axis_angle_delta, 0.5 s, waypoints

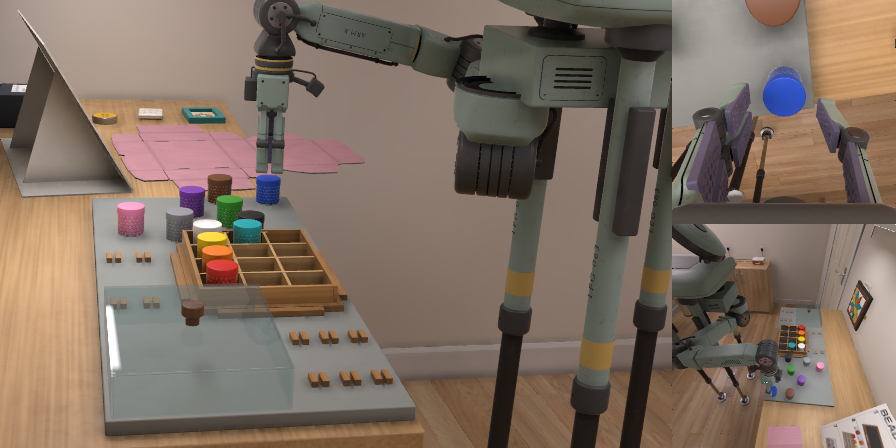R 483 -372 97, 0 1 -100, -18 -98 -1, 56. Base. Camera 816 1448 576, -23 -92 -30, -97 22 6

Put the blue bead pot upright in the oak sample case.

position: 0.1 0.0 -3.2; rotation: -0.53 0.04 -0.85 0.4
base: 0.0 0.0 0.0
